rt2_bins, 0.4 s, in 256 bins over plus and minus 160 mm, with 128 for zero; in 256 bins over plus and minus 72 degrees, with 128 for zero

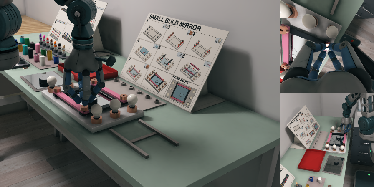R 406 -193 81, 0 0 -100, -93 36 0, 14, tips 0 -17 157, 17 0 157, 0 17 157, -17 0 157. Camera -69 -1047 501, 58 72 -38, 79 -62 4

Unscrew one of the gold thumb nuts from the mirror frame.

0 128 128 125 128 128 128 232 128 128 128 128 128 128 128 128 128 128 128 128
